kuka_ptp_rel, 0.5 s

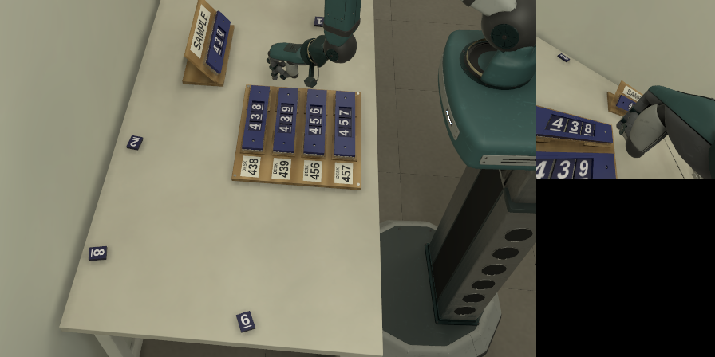R joints 32 61 122 -56 0, 486 -250 925, 22 -14 -97, 82 -51 26, 0, tips 21 44 80, 18 47 124, 6 44 74. Torso joints 839. Base. Camera 473 837 1989, 2 -58 -81, -100 -3 0

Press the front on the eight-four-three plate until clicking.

PTP_REL {A1 0.00, A2 -2.47, A3 3.80, A4 -1.32, A5 0.00}
